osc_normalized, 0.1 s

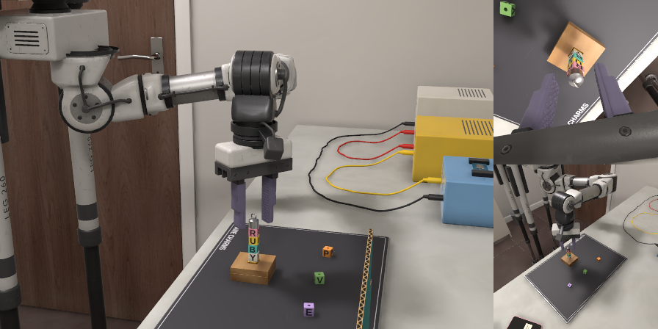R 653 -221 110, 0 0 -100, -66 -75 0, 40. Camera 926 -1118 482, -29 91 -29, 95 30 0

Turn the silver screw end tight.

[0.000, 0.000, 0.031, 0.000, 0.000, 0.000, 0.28]
